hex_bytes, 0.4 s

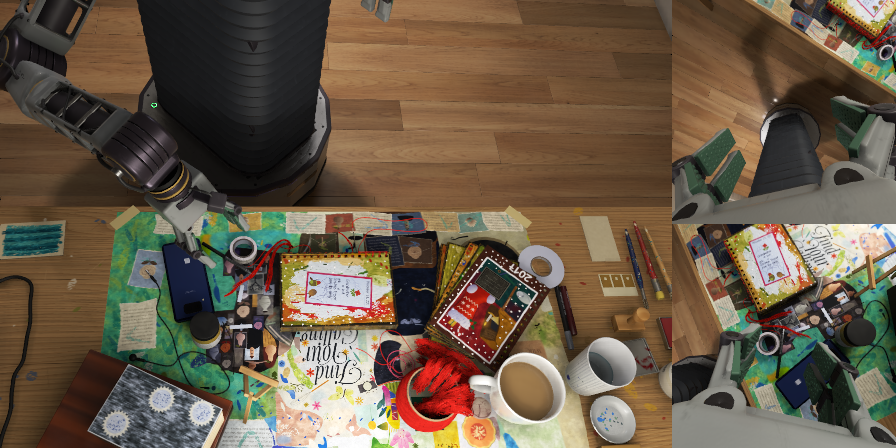R -89 907 454, 41 91 -9, -62 20 -76, 67. L 181 683 796, 0 100 0, -66 0 -75, 112. Camera 1028, 10 88 47, 99 -11 0

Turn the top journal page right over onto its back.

B6774EA538588877F46A3807802803800800800000
